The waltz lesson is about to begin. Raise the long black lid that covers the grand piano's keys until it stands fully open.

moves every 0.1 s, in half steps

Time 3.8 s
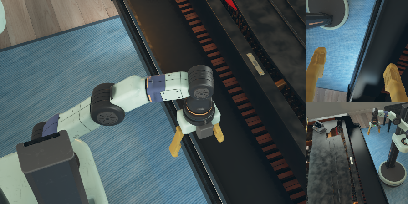C553 R520757410500600500594500533100e472717410

R497504501
R492506518500506500500
R480508546500518500500
R471508575500528500500
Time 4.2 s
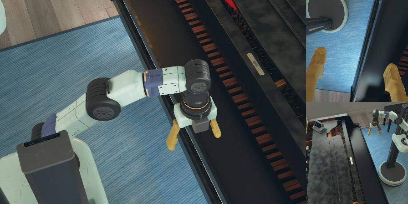C553 R518758416500600500597500525100e470714412

R465510594502534501500
R463514599504536499500
R462516601504538499500
R462518601506538500500
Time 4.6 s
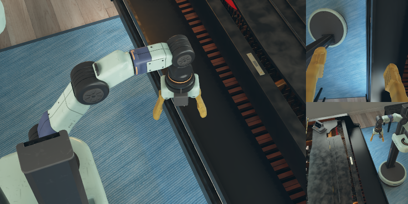C553 R510760437500600501600500499100e463710420

R464520602508538501500
R465524600510538501500
R465526598511538499500
R466528596513536498500
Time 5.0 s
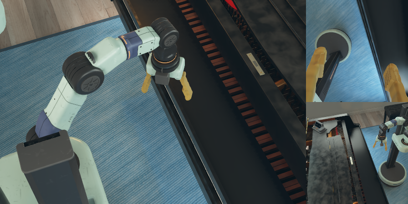C553 R503765457502600506596500472100e459709426

R468530595514536496500
R469534593516536495500
R472536590517534493500
R474540586518532491500
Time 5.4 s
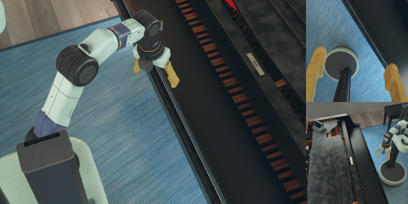C553 R497772476509598515586499449100e455709432

R475542582518532489500
R477546577519532487500
R478548573520532485500
R482552568520530484500
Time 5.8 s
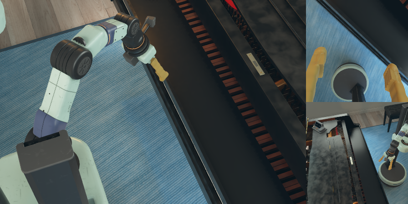C553 R492781492523595523572499430100e451711437

R484554562519530481500
R486556556520528479500
R485558552518526478500
R487560544518526478500
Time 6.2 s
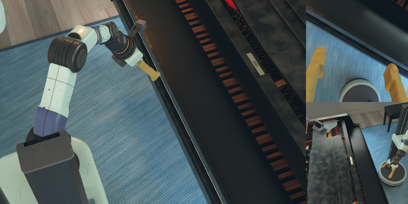C553 R488792503542587527556499417100e448715446

R489562539516524476500
R492564535517524474500
R494562530515524473500
R497558522513522475500
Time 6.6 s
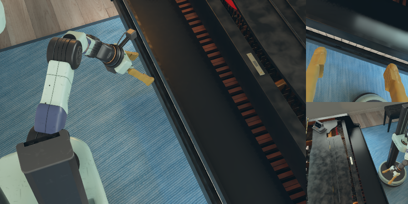C553 R486805510561574526540499408100e443726456

R499550516512518477500
R501534511508512484500
R501516504
R500506500501500498500
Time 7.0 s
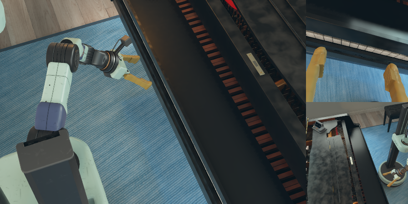C553 R486811512570567524533500406100e440736462

hold
R500502500
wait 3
R502504501
hold
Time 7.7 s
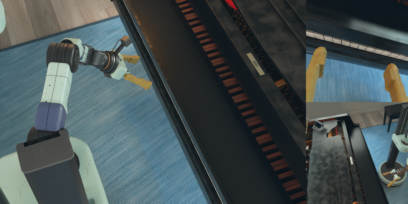C553 R487811512570567525534500406100e440736462

hold
R503506497501500498500
R515518488504500489500
R528534480508500477500
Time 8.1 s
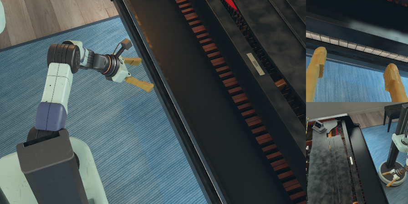C553 R489813510574563526533500406100e440737462

R539548479509500472500
R542552482511498474500
R546546484509498480500
R547532486505500485500
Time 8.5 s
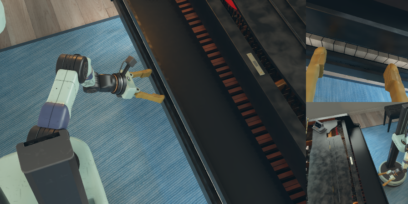C553 R498822506583547530534500406100e443750465

R542518495
R532506504
R521498507500500500500
R515494507
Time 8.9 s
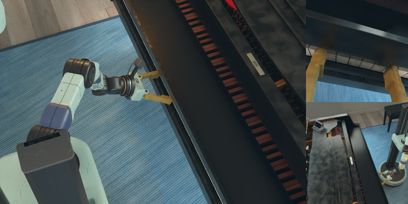C553 R504823507584545530534500406100e447754464

R509490505
R508486503
R506482502
R508474503
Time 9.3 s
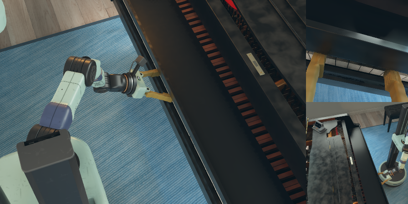C553 R505821507583547530534500406100e448752464

R513458504
R517450506
R525442508502500494500
R534438513503500492500
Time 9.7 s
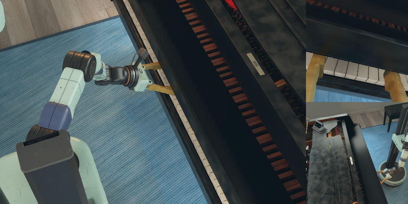C553 R507812508584546530534500406100e449746462

R543432516503500491500
R551430517504500489500
R559432520504500489500
R566440522504500489500
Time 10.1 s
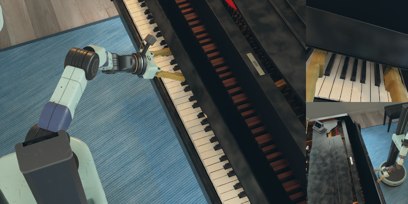C553 R516799511586540531534500406100e452741460

R568450523504500489500
R568460523504500489500
R563470521503498491500
R553478518503498492500
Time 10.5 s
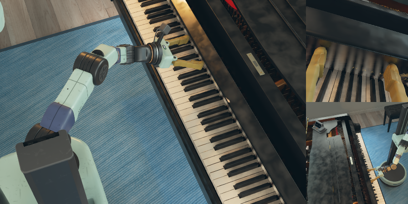C553 R528791516589534532534500406100e457744459

R542486514502500494500
R534492511502500494500
R524498510
R516500508
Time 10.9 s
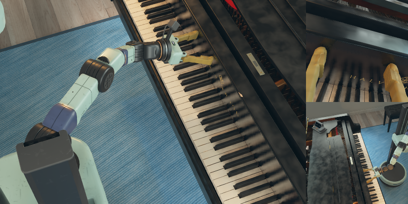C553 R535790518590531532533500406100e459751459

R511502506
R509502503
R507502504
R506504502
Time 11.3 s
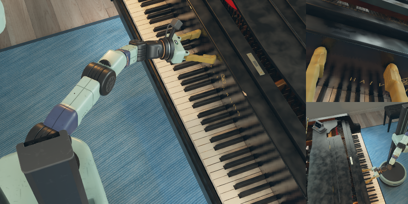C553 R537789519590531532534500406100e460754459

R504504501
hold
hold
R481498494499500502500
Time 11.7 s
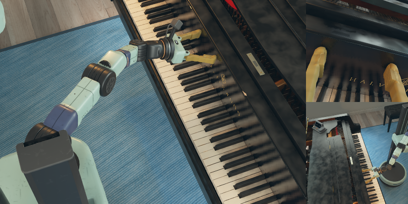C553 R536789518590531532533500406100e460755459

R456492485499500504500
R432484477497498508500
R419480471496500513500
R411476468492500516500
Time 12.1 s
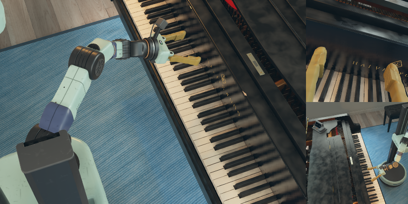C553 R522785514587538532534500406100e455737458

R412476467492500516500
R425480471495502515500
R444486479496502511500
R470494488
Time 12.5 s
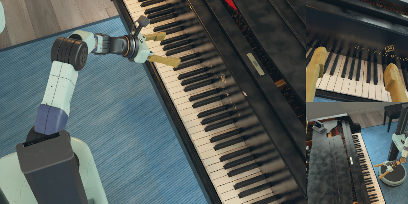C553 R508781508583546530534500406100e447723453

hold
hold
R500504500
hold
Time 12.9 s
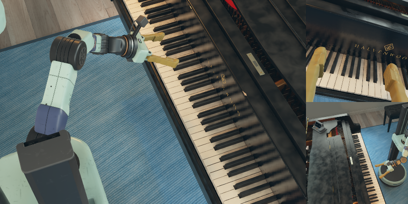C553 R507781508583547530534500406100e446723453

hold
hold
hold
hold
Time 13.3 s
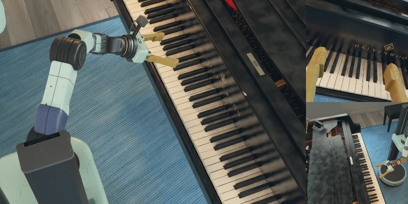C553 R507781508583547530534500406100e446723453

hold
hold
hold
hold
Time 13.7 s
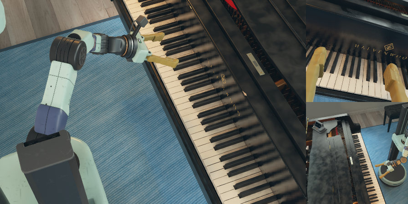C553 R507781508583547530534500406100e446723453

done
